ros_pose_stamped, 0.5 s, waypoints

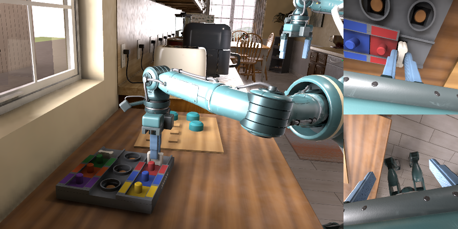R 414 -47 298, 0 0 -100, 0 -100 0, 110. L 188 625 63, 0 0 -100, 82 -58 0, 17. Base. Camera -530 900 416, 87 -39 -30, -39 -92 4
right_pose: {position: {x: 0.4137, y: -0.0472, z: 0.2982}, orientation: {x: -1.000, y: 0.000, z: 0.000, w: 0.000}}
right_gripper: {position: 0.1100}
left_pose: {position: {x: 0.1882, y: 0.6247, z: 0.0632}, orientation: {x: -0.888, y: -0.460, z: -0.001, w: 0.000}}
left_gripper: {position: 0.0167}
base: {forward: 0.0000, left: 0.0000, turn_left: 0.000}

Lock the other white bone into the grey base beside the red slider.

left_pose: {position: {x: 0.1885, y: 0.6244, z: 0.0503}, orientation: {x: -0.888, y: -0.460, z: -0.001, w: 0.000}}
left_gripper: {position: 0.0087}
